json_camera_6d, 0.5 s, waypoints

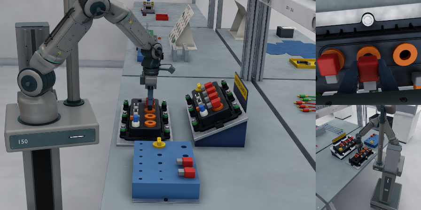R -33 -17 1904, -4 93 36, 3 36 -93, 29. Base. Camera 780, 3 -93 -36
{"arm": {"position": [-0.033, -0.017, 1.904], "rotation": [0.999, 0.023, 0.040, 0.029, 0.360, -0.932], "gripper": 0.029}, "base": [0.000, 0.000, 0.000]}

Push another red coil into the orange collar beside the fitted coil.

{"arm": {"position": [-0.034, 0.010, 1.914], "rotation": [0.999, 0.022, 0.044, 0.033, 0.362, -0.932], "gripper": 0.017}, "base": [0.000, 0.000, 0.000]}
